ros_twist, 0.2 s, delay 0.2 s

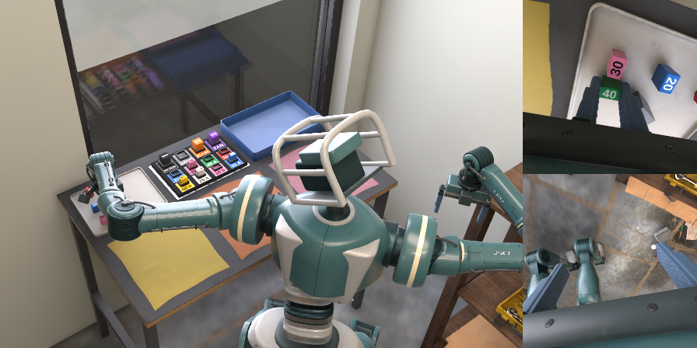R 327 -321 153, 0 0 -100, -1 -100 0, 110. L 100 673 29, 0 -1 -100, 54 84 0, 23. Base. Camera -1021 -112 1493, 69 19 -70, 30 -95 3

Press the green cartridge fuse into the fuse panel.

right_twist: {linear: {x: 0.000, y: 0.000, z: 0.000}, angular: {x: 0.00, y: 0.00, z: 0.00}}
right_gripper: {position: 0.110}
left_twist: {linear: {x: 0.000, y: 0.000, z: 0.051}, angular: {x: 0.00, y: 0.00, z: 0.00}}
left_gripper: {position: 0.000}
cmd_vel: {linear: {x: 0.000, y: 0.000}, angular: {z: 0.00}}
